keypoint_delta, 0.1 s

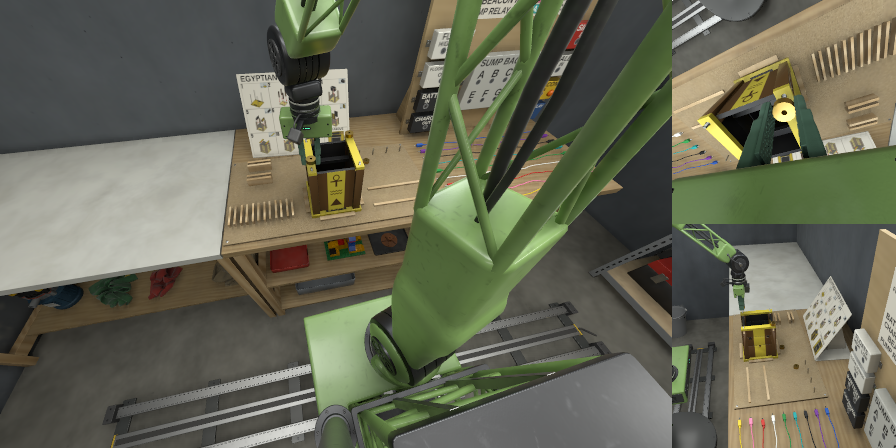R -66 385 483, 0 100 0, -100 0 -6, 26. Camera 599, 0 81 59, 100 0 0

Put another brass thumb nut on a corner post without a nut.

R499502500489501499513501501
